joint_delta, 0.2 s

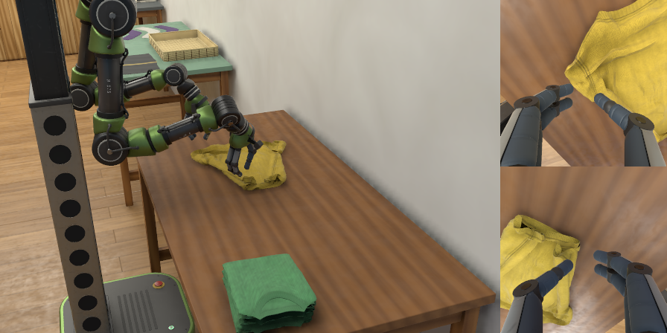R joints 9 -14 122 30 -77 143, 420 -206 91, 0 10 -100, -85 -52 -5, 30, tips 0 -24 145, 12 23 147, -12 23 147. L joints -21 -23 130 8 -68 169, 354 100 97, 0 0 -100, 85 -53 0, 30, tips 0 24 145, 12 -23 146, -12 -23 146. Torso joints 671. Base. Camera -47 -1770 876, 27 86 -43, 95 -31 -3

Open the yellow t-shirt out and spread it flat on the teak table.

R446501490451539551492t500504500i500496500m500495500 L513487491520517468499t500501500i500499500m500500500 B500500500
